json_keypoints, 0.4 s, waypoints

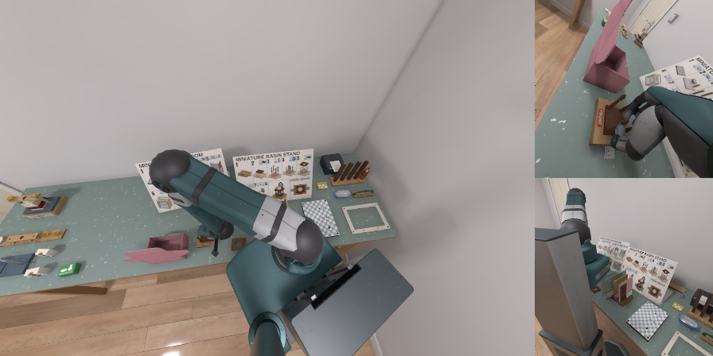R 365 237 63, 2 0 -100, 80 60 2, 5, tips 19 32 106, 18 60 107, 6 44 65. Base. Head -32 56. Camera 0 135 948, 47 -30 -83, -53 -85 0
{"arm": {"points": [361.8, 236.6, 183.2, 354.6, 229.5, 63.0, 374.4, 244.2, 63.4], "thumb": [19.3, 32.3, 106.2], "index": [18.3, 60.4, 106.7], "middle": [6.4, 43.8, 65.2]}, "base": [0.0, 0.0, 0.000], "head": [-0.564, 0.974]}

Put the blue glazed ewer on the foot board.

{"arm": {"points": [362.1, 237.1, 212.1, 353.0, 228.5, 91.8, 376.7, 246.1, 92.4], "thumb": [17.3, 29.3, 106.2], "index": [17.3, 64.4, 107.7], "middle": [6.4, 43.6, 73.6]}, "base": [0.2, 0.0, 0.001]}
